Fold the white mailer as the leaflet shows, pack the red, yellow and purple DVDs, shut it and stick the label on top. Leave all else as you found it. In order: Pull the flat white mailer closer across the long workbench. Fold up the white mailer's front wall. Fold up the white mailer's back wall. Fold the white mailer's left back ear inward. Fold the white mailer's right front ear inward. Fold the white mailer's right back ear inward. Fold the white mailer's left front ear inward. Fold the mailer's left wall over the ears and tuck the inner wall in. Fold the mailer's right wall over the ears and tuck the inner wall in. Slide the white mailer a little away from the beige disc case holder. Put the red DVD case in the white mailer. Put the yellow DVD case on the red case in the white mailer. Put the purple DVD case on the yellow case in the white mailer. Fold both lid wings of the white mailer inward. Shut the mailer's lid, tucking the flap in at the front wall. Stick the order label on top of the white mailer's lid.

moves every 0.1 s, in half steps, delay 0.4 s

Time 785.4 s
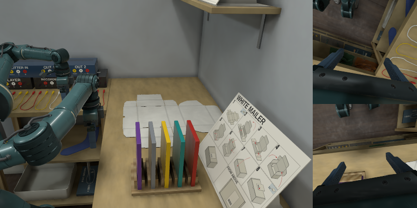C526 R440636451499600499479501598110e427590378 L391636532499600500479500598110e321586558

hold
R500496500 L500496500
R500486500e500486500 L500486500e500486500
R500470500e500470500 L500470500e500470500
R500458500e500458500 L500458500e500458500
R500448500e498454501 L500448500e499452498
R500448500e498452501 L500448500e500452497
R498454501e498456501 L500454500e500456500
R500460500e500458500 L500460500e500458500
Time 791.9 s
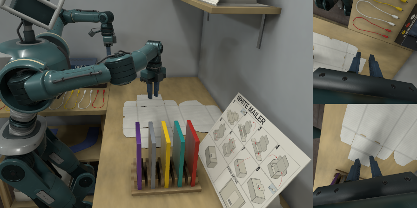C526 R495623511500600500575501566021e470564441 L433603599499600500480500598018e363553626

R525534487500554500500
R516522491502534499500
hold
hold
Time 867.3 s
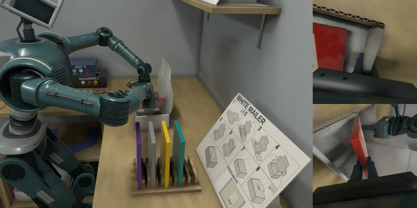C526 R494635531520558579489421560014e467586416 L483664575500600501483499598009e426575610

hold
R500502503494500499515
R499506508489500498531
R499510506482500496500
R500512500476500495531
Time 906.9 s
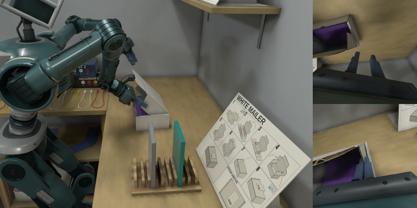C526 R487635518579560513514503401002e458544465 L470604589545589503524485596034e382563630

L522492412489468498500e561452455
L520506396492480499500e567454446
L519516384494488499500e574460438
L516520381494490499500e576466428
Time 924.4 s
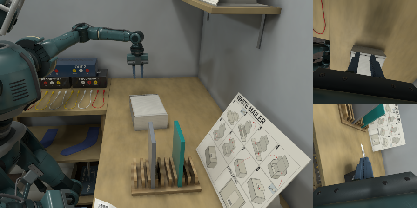C526 R463622354571550550554416506000e351579338 L474625585501600500599499513028e400568598

R495500611500498500500
R497498610500498500500
R497498610
R495498618
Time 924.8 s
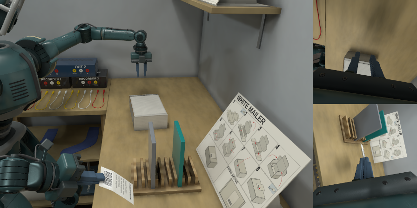C526 R461621385571549550553416506000e351579338 L478625596500600500599500517028e402569597

R494498626502500499500e584560515
R496496632
R496496632500500497500
R496496632
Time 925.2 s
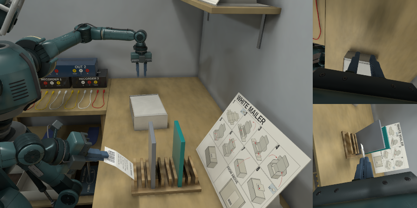C526 R460620408570549552553415507000e359586338 L478625596500600500599500517028e402569597

R498496631
R501498629500498500500
R504502624e602552604
R513504618e589538606
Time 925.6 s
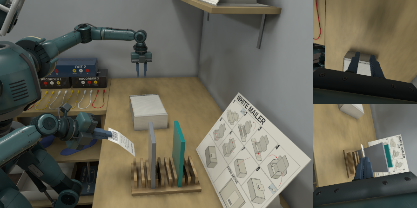C526 R459620435571548552552415507000e379601344 L478625596500600500599500517028e402569597

R519504613502498499500e574528607
R523506608
R526506603
R531508599
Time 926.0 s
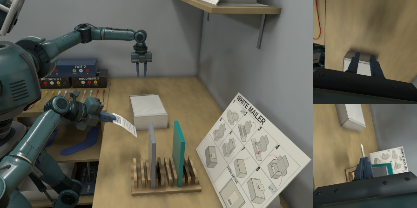C526 R458619462571547553552415508000e403616363 L478625596500600500599500517028e402569597

R533508598
R533508598500498497500
R533508598e535474584
R534508599e537456577
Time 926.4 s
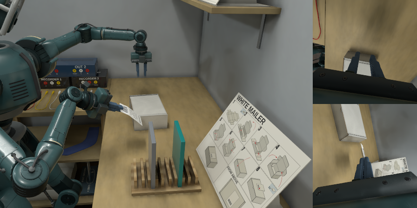C526 R462620482570547553551414508000e416620385 L478625596500600500599500517028e402569597

R535508598500498500500e532454581
R534510597e520464585
R533510595e510470587
R533508598502498499500e505462591
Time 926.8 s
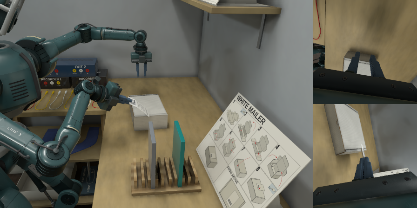C526 R470622505571546554550414508000e423619404 L478625595500600500599500517028e402569597

R531508592e505448584
R520504557e504458552
hold
hold
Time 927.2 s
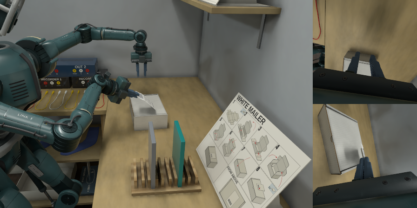C526 R477624526570546554550414509000e428611422 L478625596500600500599500517028e402569597

hold
hold
hold
R501500502
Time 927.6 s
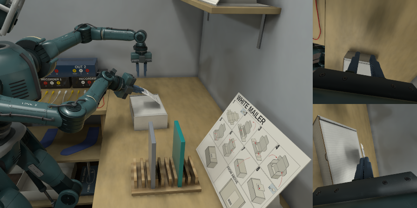C526 R481625538570545555549413509000e428603434 L478625596500600500599500517028e402569597

R502500503 L501500502
hold
hold
hold
